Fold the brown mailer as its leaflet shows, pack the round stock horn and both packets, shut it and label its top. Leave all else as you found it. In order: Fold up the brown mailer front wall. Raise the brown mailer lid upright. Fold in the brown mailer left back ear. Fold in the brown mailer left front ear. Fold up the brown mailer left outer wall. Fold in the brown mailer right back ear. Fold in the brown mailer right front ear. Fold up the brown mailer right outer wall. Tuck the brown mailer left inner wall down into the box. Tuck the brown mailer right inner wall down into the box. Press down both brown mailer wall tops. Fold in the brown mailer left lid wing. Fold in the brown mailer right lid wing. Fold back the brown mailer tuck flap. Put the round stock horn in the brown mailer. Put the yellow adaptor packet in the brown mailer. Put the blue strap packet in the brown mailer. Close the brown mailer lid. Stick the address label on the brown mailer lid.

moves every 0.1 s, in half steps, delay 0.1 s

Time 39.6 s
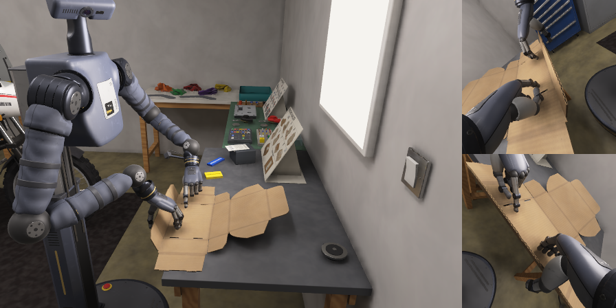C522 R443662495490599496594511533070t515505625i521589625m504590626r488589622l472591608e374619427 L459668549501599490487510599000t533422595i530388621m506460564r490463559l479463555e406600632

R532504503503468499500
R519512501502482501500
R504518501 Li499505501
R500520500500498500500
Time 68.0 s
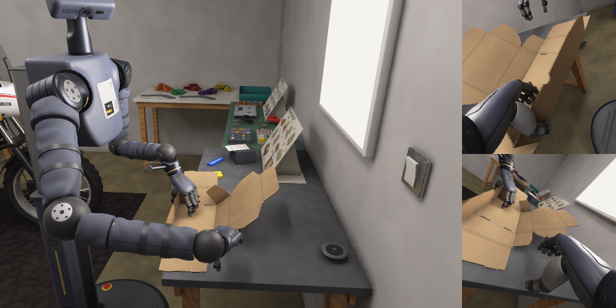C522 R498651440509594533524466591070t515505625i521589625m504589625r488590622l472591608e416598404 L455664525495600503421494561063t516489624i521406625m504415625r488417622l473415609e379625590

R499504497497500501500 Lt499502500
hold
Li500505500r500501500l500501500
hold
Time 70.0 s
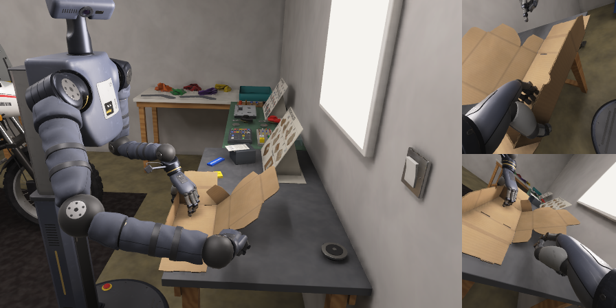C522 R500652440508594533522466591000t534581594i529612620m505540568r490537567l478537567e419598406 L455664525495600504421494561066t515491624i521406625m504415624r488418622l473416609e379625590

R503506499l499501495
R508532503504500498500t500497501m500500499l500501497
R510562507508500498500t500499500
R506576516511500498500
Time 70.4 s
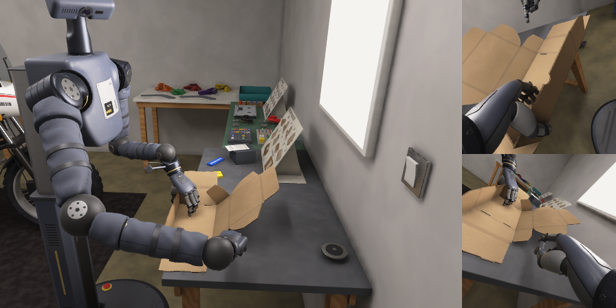C522 R500655440509594534522465591000t533578595i529610621m505541564r491537559l478537555e420599407 L455664525495600504421494561066t515491624i521406625m504415624r488418622l473416609e379625590

R499572523511500498500
R488558538511500498500
R482540548509502497500 Li500504501
R470514540501504498500
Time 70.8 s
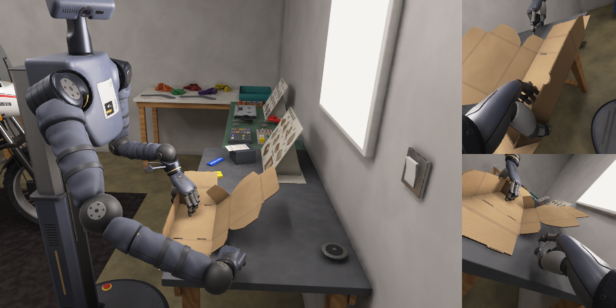C522 R500669445510590542521457588000t533578594i529610622m505540564r491537559l478538554e425604417 L455664525495600504421494561066t515491624i521406625m504415624r488418622l473416609e379625590

R461486525493506503500
R453466512485512504500e414494439
R450460509478516507500e415476430
R449458518474518509500i500501499
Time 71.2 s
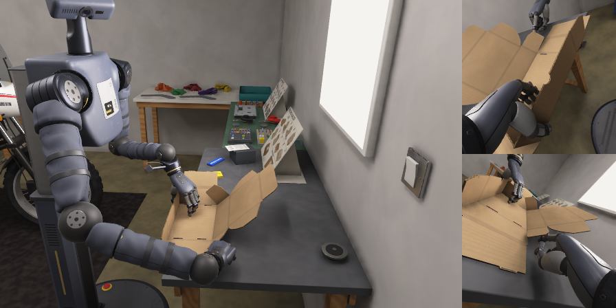C522 R492668451511592538526461588000t533578594i529610622m505540564r491537559l478538554e411606411 L455664525495600504421494561066t515491624i521406625m504415625r488418622l473416609e379625590

R452458528473518511500
R456460540472518512500
R460464548471520514500
R469468556474520514500
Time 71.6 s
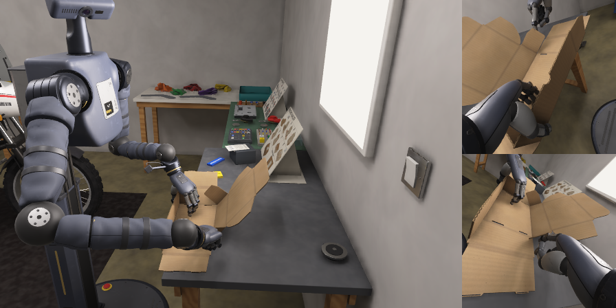C522 R481659455508598517540482590000t533578594i528610621m505540564r491537559l478538554e399598398 L455664525495600504421494561066t515491624i521406625m504415625r488418622l473416609e379625590

R480472561477522513500i501500500
R490486564486524510500
R499500565495524504500
R508516563500522500500
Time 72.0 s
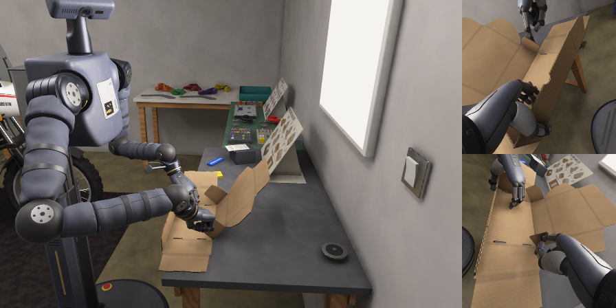C522 R476654465501600500553499585000t533578594i528609621m505540564r491537559l478538554e402597399 L455664525495600504421494561066t515491624i521406625m504415625r488418622l473416609e379625590

R514524558500520500500
R515522539500512500500i501502499
R514516519500504500500
R512510508
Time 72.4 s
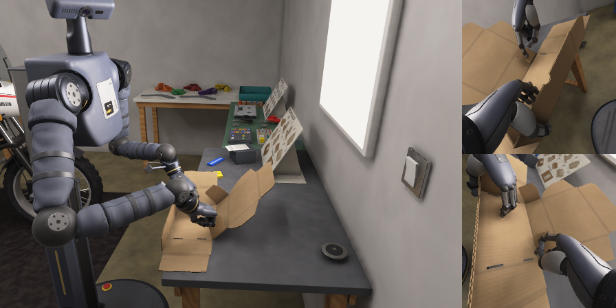C522 R477657477500600500566500575000t533578594i529609621m505540564r491537559l478538554e403606408 L455664525495600504421494561066t515491624i521406625m504415625r488418622l473416609e379625590

R508510506
R508508506i500501500
R508508503
R506506502
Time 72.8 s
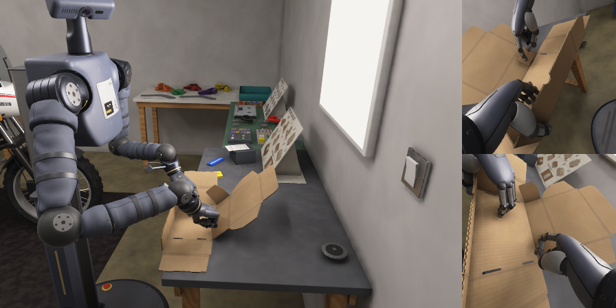C522 R479659479500600500566500575000t533578594i529610621m505540564r491537559l478538554e404607410 L455664525495600504421494561066t515491624i521406625m504415625r488418622l473416609e379625590

R506504502
R503502502
Ri500500501
hold
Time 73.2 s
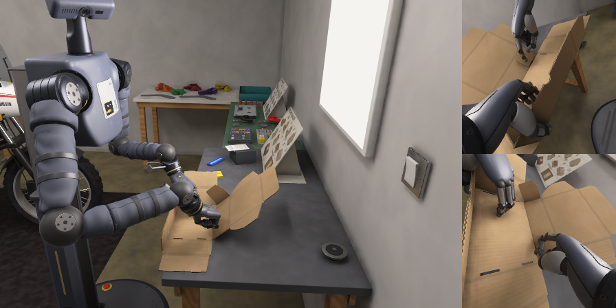C522 R480660480500600500566500575000t533578594i529611621m505540564r491537559l478538554e405608410 L455664525495600504421494561066t515491624i521406625m504415625r488418622l473416609e379625590

hold
Ri499498500
Ri499497501
Ri499498500
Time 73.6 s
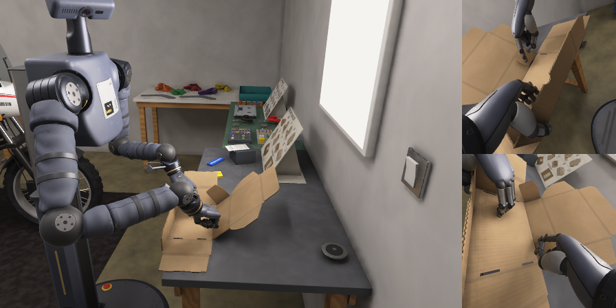C522 R480660480500600500566500575000t533578594i529610622m505540564r491537559l478538554e405608410 L455664525495600504421494561066t515491624i521406625m504415625r488418622l473416609e379625590

Ri500502499
Ri500502499
Ri500502499
Ri500502499
R499500497
R490484476500494500500
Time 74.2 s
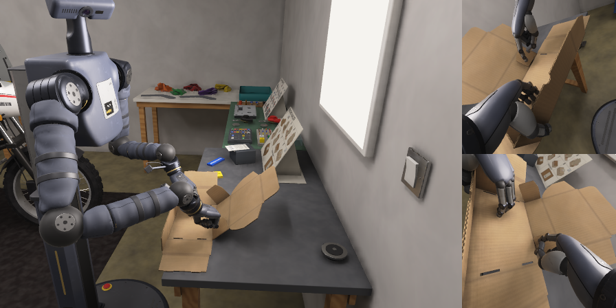C522 R480660480500600500566500575000t533578594i529610621m505540564r491537559l478538554e405608410 L455664525495600504421494561066t515491624i521406625m504415625r488418622l473416609e379625590

R478470454500486500500
R480472433502480501500i499500500
R491486424504476501500i500499500
R505504414513474495500e483452454
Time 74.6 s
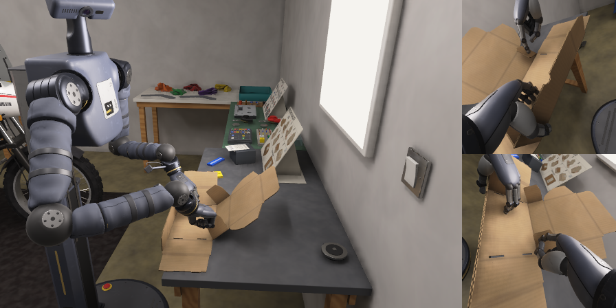C522 R476656471500600500559500581000t533578594i529611621m505540564r491537559l478538554e402600401 L455664525495600504421494561066t515491624i521405625m504415625r488418622l473416609e379625590

R509518409522472489500e474466468
R478518408520470489500
R441510413513470492500
R407512434509470497500
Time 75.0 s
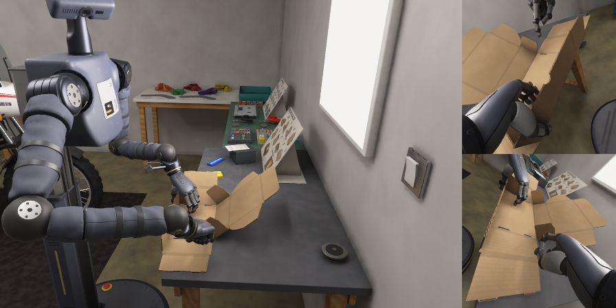C522 R475657453505599512541487590000t533578594i529610621m505540564r491537559l478538554e396591393 L455664525495600503421494561066t515491624i521406625m504415625r488418622l473416609e379625590

R390516459511470498500
R383522483511470498500
R390528502511474498500
R429528529508480498500
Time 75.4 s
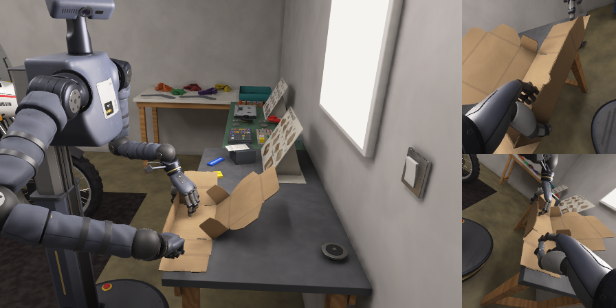C522 R453660443505598521521478595000t533578594i529610621m505540564r491537559l478538554e383582387 L455664525495600504421494561066t515491624i521406625m504415625r488418622l473416609e379625590

R478522553504488501500
R523514552499492502500
R548508536494494501500
R564500520490492500500
